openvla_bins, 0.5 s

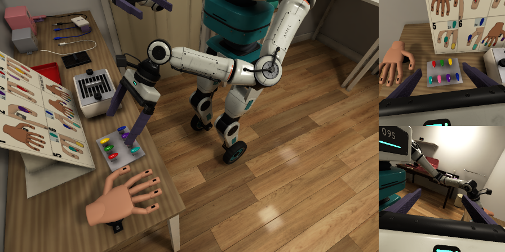R -120 -403 699, 74 60 -30, -65 51 -56, 128. L -217 0 627, -53 77 35, -59 -63 50, 128. Base. Camera 598, 3 -63 -77

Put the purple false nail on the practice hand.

128 128 128 128 128 128 255 127 128 135 130 130 127 175 128 128 128
